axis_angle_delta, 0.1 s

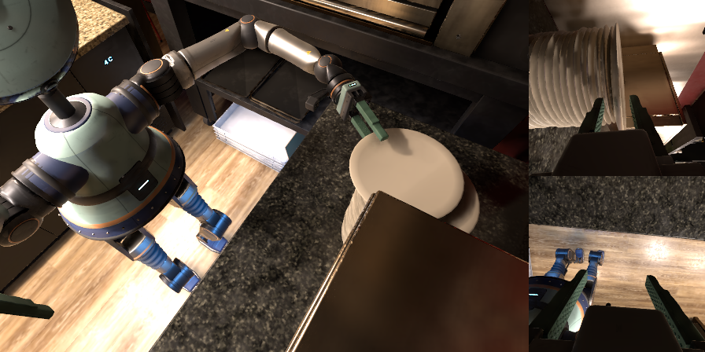R 363 -304 354, 0 0 -100, 0 -100 0, 80. L 622 316 260, 82 -57 -5, 5 -3 100, 34. Camera 659 -114 775, -32 39 -86, 83 55 -6

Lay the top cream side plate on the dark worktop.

right position: 0.0 0.0 0.0
left position: 0.1 0.0 0.1; rotation: -0.56 -0.83 0.01 2.3
